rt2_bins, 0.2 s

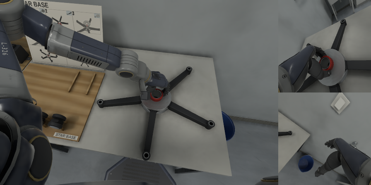R 463 -427 314, 0 0 -100, 100 0 0, 96, tips 15 -12 123, 21 106 124, 4 106 125, -13 107 122, -28 104 102. L 420 -17 55, 0 0 -100, -43 90 0, 51, tips 15 -14 124, 23 -79 125, 6 -80 125, -10 -42 57, -22 -42 51. Base. Head 9 58. Camera 101 9 572, 52 8 -85, 16 -99 0

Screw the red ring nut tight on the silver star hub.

0 128 128 128 128 128 128 0 128 128 128 128 128 128 128 128 128 128 128 128 128 128 128 129 128 128 129 128 99 159 128 128 128 128 128 128 128 128 128 128 128 128 128 128 128 128 128 128 128 128
